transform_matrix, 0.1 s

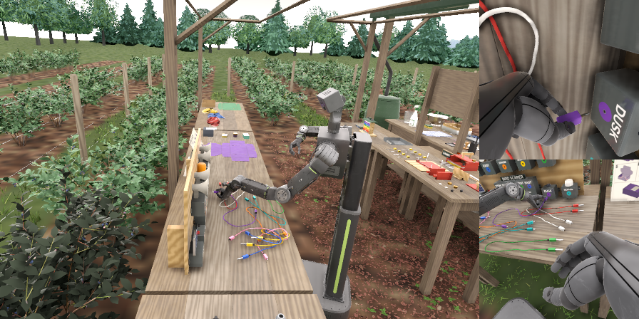R 269 -378 1021, -36 67 -65, 93 33 -17, 21, tips 12 23 105, 18 56 105, 3 57 105, -10 57 102, -23 58 92. L 692 93 843, 87 -47 -15, 9 -16 98, 2, tips 15 -28 104, 14 -48 105, 5 -38 52, -8 -37 47, -18 -35 43. Base. Camera 108 1770 1739, 24 -90 -35, -96 -28 5
right matrix: -0.103 0.928 -0.359 0.269 0.669 0.331 0.665 -0.378 0.736 -0.172 -0.655 1.021; gripper: 0.021; thumb: 0.012 0.023 0.105; index: 0.018 0.056 0.105; middle: 0.003 0.057 0.105; ring: -0.010 0.057 0.102; little: -0.023 0.058 0.092
left matrix: 0.486 0.086 0.870 0.692 0.868 -0.159 -0.470 0.093 0.098 0.983 -0.152 0.843; gripper: 0.002; thumb: 0.015 -0.028 0.104; index: 0.014 -0.048 0.105; middle: 0.005 -0.038 0.052; ring: -0.008 -0.037 0.047; little: -0.018 -0.035 0.043
base: 0.000 0.000 0.000

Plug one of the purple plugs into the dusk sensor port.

right matrix: -0.103 0.928 -0.358 0.269 0.670 0.331 0.664 -0.378 0.735 -0.171 -0.656 1.021; thumb: 0.012 0.022 0.105
left matrix: 0.475 0.097 0.875 0.702 0.875 -0.156 -0.458 0.099 0.092 0.983 -0.159 0.844; gripper: 0.000; thumb: 0.015 -0.045 0.098; index: 0.017 -0.030 0.097; ring: -0.008 -0.036 0.047
